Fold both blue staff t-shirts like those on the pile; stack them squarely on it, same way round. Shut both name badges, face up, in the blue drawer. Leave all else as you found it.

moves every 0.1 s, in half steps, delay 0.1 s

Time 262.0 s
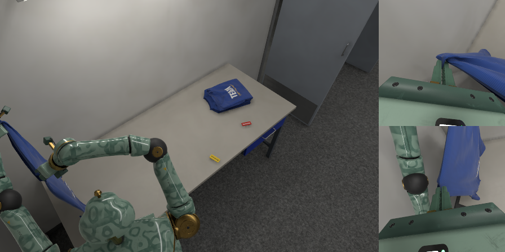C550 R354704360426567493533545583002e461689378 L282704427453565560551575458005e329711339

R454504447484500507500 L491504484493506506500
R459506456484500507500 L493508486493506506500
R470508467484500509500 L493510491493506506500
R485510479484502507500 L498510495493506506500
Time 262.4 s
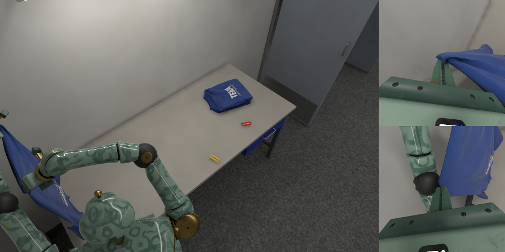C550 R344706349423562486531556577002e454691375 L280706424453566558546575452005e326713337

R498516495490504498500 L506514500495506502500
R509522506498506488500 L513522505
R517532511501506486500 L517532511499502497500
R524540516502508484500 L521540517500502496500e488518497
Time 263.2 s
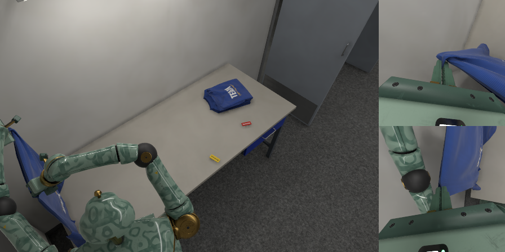C550 R350720353432572490546553571002e456692378 L286720429457570558544572446005e322720337

R530540523503506482500 L530540523500504494500
R534538524503506482500 L532540523498504493500
R537538527503506482500 L537536525498504493500
R538540528503504482500 L538538528498504495500
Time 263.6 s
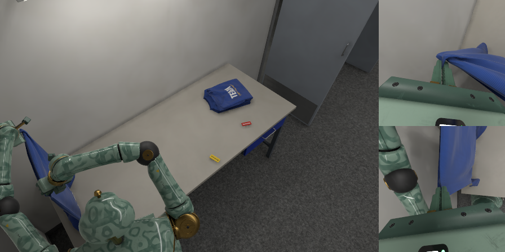C550 R356728358442581494555545570002e458692380 L293729434462572558546569445005e323724340

R538540530503504482500 L539540531500504496500
R538540530503506482500 L538542530500504494500
R540542531503506482500 L540540531498504493500
R541542531503506482500 L540542531498504493500
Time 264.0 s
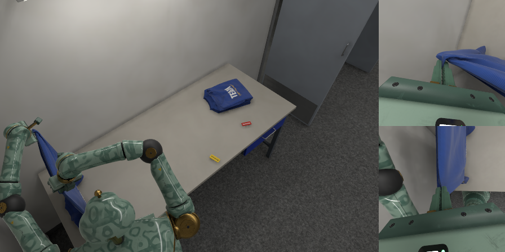C550 R364738365453588498563536569002e461693383 L301738441467574559548567443005e325728344

R541542531503506482500 L541542531500504494500
R541544531503506482500 L539544531500504496500
R539546531502504484500 L539544531501504496500
R541546531501502487500 L541546531505506498500
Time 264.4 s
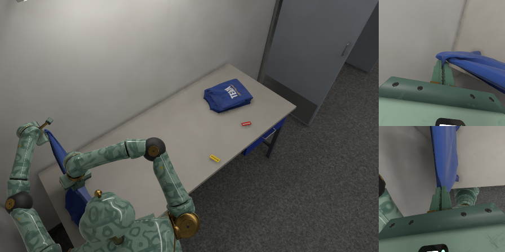C550 R373747372464593502570526566002e464695386 L309747448471575559549565441005e329733349

R541546531500500489500 L543546532507506498500
R542546534500500489500e522512521 L543548532507506498500
R542548534499502491500e522512520 L543548532507506498500
R543550532499502491500 L542548534509506499500e513524516
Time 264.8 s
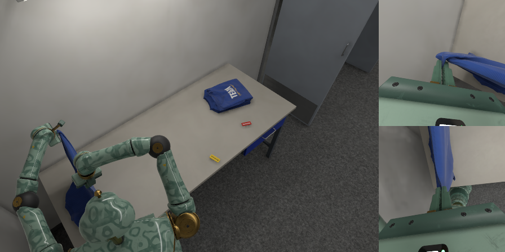C550 R381758380472596502572520566002e469698391 L318758456475573564547567443005e331739351

R545550533500502489500 L544550535509506499500e516524515
R546550535500502489500 L544550535507504498500e523524518
R546552535500500489500 L546552535507504498500
R546552535500500489500 L546552535507506498500
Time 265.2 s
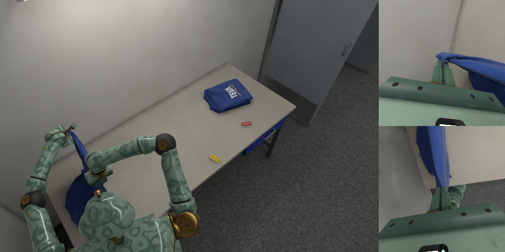C550 R391769387479598501575515565002e474702396 L328769464478569569546569445005e336745355

R547552538500502489500 L548552536506506500500
R547554538500502489500 L548552536506506500500
R548554536500502489500 L547554538509506499500
R544550535499502491500 L544552535509504499500
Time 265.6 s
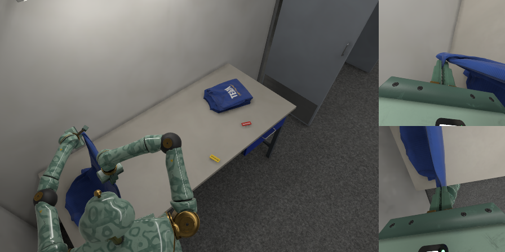C550 R401781396487599501576510564002e479708401 L338781472481566573544572446005e345751360

R528532522 L529532520504502500500
L510508506
R501498496501500498500
hold
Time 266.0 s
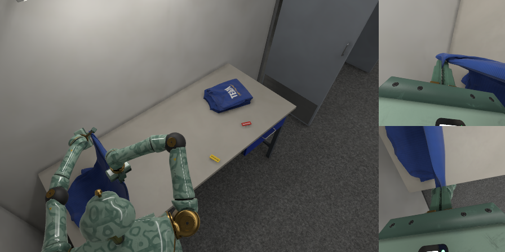C550 R406787400489599501577508564002e481710403 L343787476482564575544573448005e350753362

hold
hold
hold
hold
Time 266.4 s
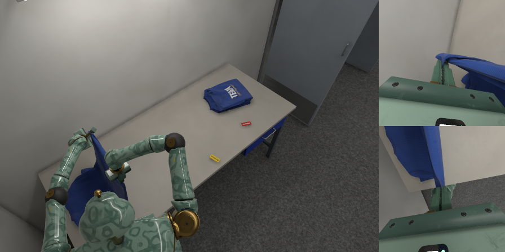C550 R406787400490599501577507564002e481710403 L343787476483564575544573448005e350753362

L500498500
hold
hold
hold
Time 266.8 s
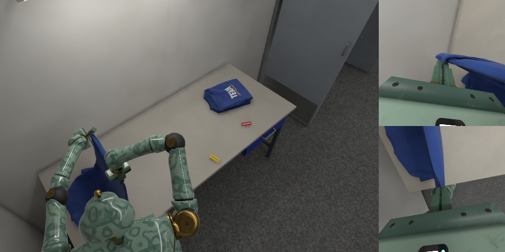C550 R406787400490599501577507564002e481710403 L343787476483564575544573448005e351753362

hold
hold
hold
E503505
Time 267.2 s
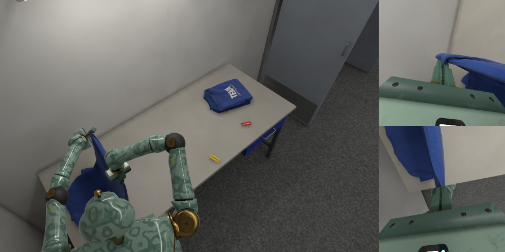C550 R406787400490599501577507564002e481710403 L343787476483564575544573448005e351753362

E512526
E524556
E536584
E540595
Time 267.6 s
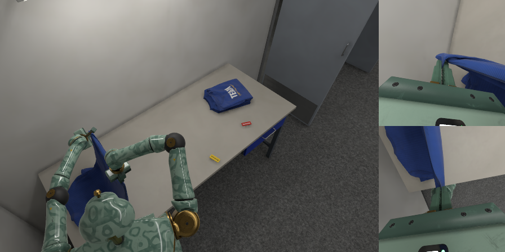C550 R406787400490599501577507564002e481710403 L343787476483564575544573448005e351753362

E536584
E523555
hold
hold
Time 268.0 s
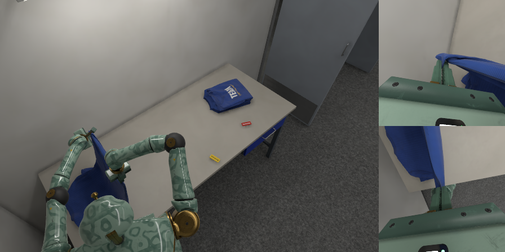C550 R406787400490599501577507564002e481710403 L343787476483564575544573448005e351753362

hold
hold
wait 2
R500500500
R500506500e499510502 L501506498e499510502
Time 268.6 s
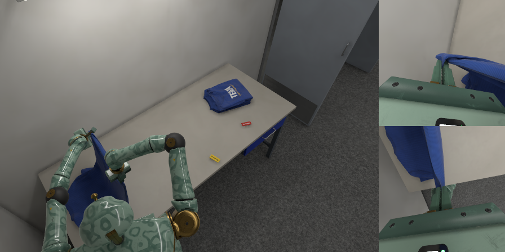C550 R406787400490599501577507564002e480710403 L343787476482564575544573448005e351753362

R500516500e501522506 L501516498e497526501
R500528500e502536508 L500530500e494542501
R500538500e501544510 L501538503e493552503
R501548498e499550512 L500550500e492560502
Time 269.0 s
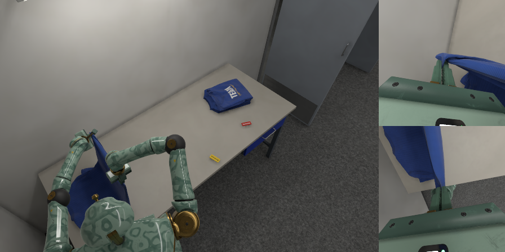C550 R406793400490599501577507564002e481718405 L343793476483564575544573447005e350761363

R500542500e499544509 L500544500e492554502
R500536500e499540509 L500536500e491548503
R501536498e500540507 L501536498e489550502
R501540498498500499500e499540509 L501540498e489552502
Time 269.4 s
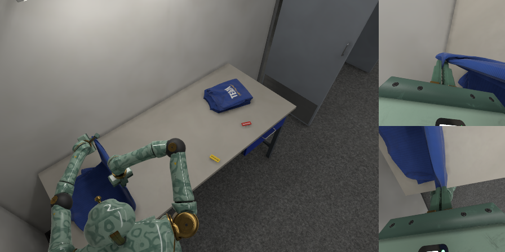C550 R406802400490599501577507564002e480727407 L343803476483564575544573448005e348773363

R501534498e500538507 L500536500e489548502
R500536500e500538507 L500536500e491548503
R501536498e499538509 L501536498e491548503
R501532498e500534507 L501532498e491546503
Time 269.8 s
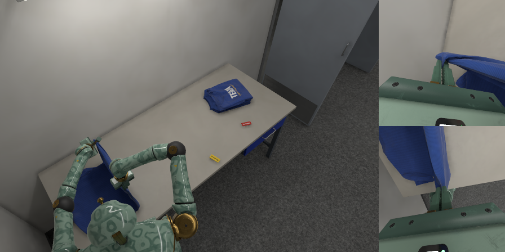C550 R406811400490600500577507564002e480735409 L343811476482564575544573448005e345783363

R500532500e500534507 L501532498e491544503
R501532498e500532507 L501530498e491542503
R501532498e500532507 L500530500e489544505
R500534500e499536509 L500534500e489550505
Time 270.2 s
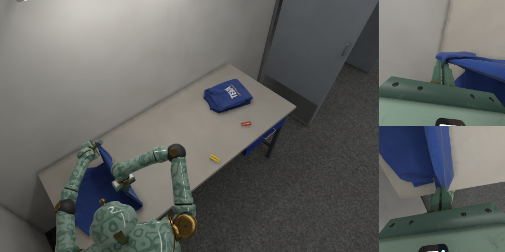C550 R406818400490600500577507564002e480743410 L343818476482564575544573448005e343793364

R498538499e498540511 L500538500e489554505
R499538497e498538511 L500538500e489552505
R501536498e498536511 L501536498e489552505
R501534498e499536509 L501534498e491552506
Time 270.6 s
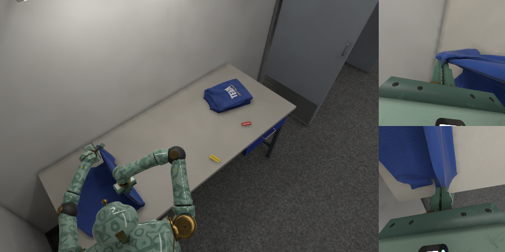C550 R406826400490600500577507564002e479751413 L343827477483564575544573448005e341804365

R501536498e498536511 L501536498e491556506
R501536498e498536511 L501534498e491556506
R501528498e501532510 L499526497e491552506
R501516498502500501500e501520506 L501512498e496540507
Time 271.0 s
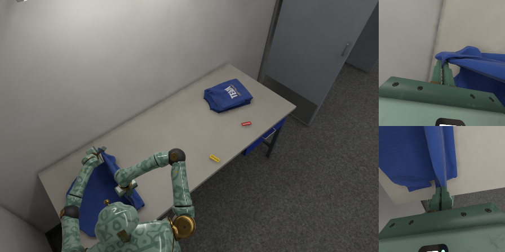C550 R406834400490600500577507564002e479759415 L343834476482564575544573448005e339816366

Re502508501 L501500498e499522504
R501498498 Le502506501
hold
hold
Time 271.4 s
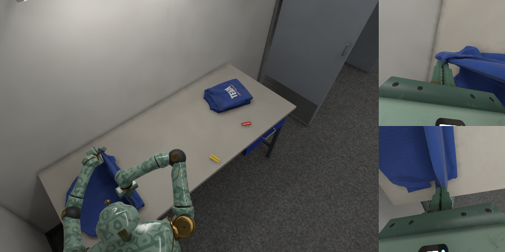C550 R406834400490599501577507564002e479759415 L343834476482564575544573448005e339819367

hold
hold
hold
B501498500
B503491500
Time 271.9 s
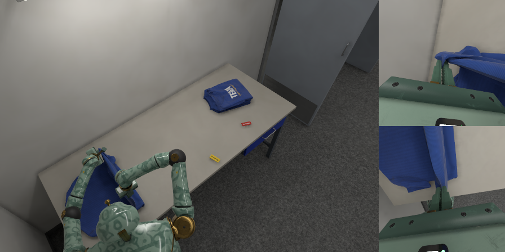C550 R406834400490599501577507564002e480759415 L343834476482564575544573448005e339819367

B506482500
B509472500
B512463499
B515456499
